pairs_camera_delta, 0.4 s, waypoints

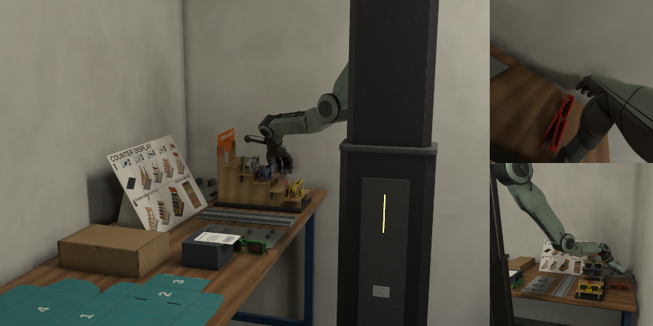R 124 59 2534, 1 98 21, 37 -20 91, 115, tips 19 -31 137, 27 144 137, 5 144 138, -16 145 134. Base. Camera 656, -1 -98 -21

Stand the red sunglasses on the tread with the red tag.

position x=+1 y=+12 z=+3 rotation rx=+0.0 ry=-0.1 rz=+0.0 thumb thumb_x=-1 thumb_y=-1 thumb_z=-1 index index_x=+0 index_y=+0 index_z=+0 middle middle_x=+0 middle_y=+1 middle_z=+0 ring ring_x=+0 ring_y=+0 ring_z=+0 | base forward=+1 left=+0 turn_left=+0.0
